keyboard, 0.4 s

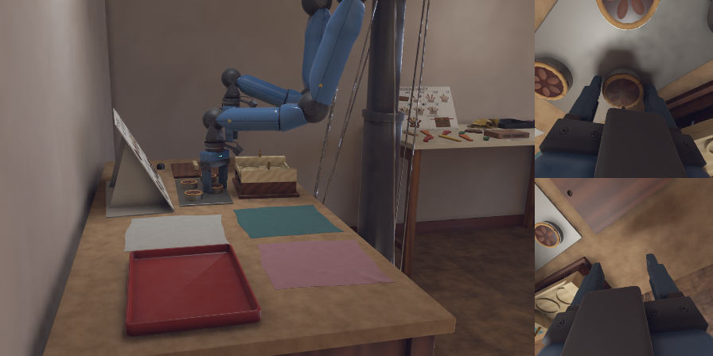R -134 320 1932, 0 100 0, 17 0 99, 66. L -168 435 1631, 0 100 0, 59 0 80, 66. Base. Camera 460, 0 24 97, 100 -1 0

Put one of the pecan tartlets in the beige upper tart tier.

L> x12
